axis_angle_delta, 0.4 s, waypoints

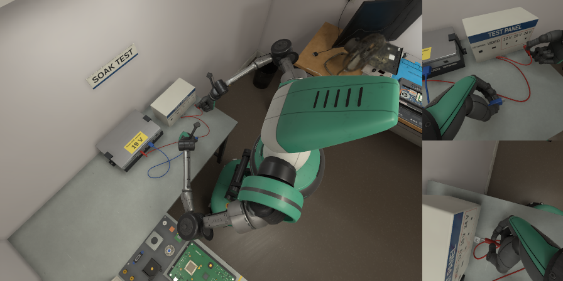R 491 -223 61, 63 62 -46, -16 -48 -86, 0, tips 17 35 106, 19 55 108, 7 45 62, -10 43 56, -22 42 51. L 419 -35 55, -37 -37 -85, -92 27 28, 6, tips 15 -37 124, 23 -57 125, 6 -57 125, -10 -42 56, -22 -42 51. Base. Camera 196 362 1059, 12 -39 -91, -92 -38 4

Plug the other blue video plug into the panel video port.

right position: 0.0 0.0 0.0; gripper: 0.0; thumb: 0.1 0.5 -0.2; index: 0.1 -0.5 -0.3; middle: 0.0 0.0 0.0; ring: 0.0 0.0 0.0; little: 0.1 0.0 0.1
left position: 2.6 -2.4 0.8; rotation: 0.04 0.60 0.80 30.1; gripper: 0.0; thumb: 0.2 -1.5 -0.5; index: -0.1 0.8 -0.3; middle: 0.0 0.7 -0.3; ring: 0.0 -0.1 0.0; little: 0.0 0.0 0.0
base: 0.0 0.0 0.0
